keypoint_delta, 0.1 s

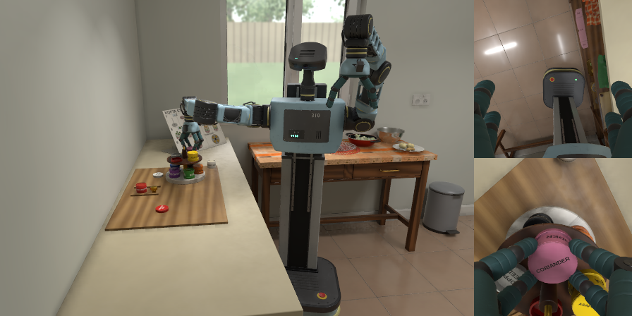R -229 452 1632, 0 100 0, 88 0 -47, 29, tips 21 -22 129, 19 23 130, -19 24 130, -19 -24 131. L 353 151 1049, 0 100 0, -99 0 16, 112, tips 19 66 131, 19 -66 131, -19 -66 131, -19 66 131. Base. Camera 605, 0 30 95, 100 0 0

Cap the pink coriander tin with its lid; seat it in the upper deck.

R500500500496500502504500498t500496500i500503500m500504500r500496500 L500500500 B500500500
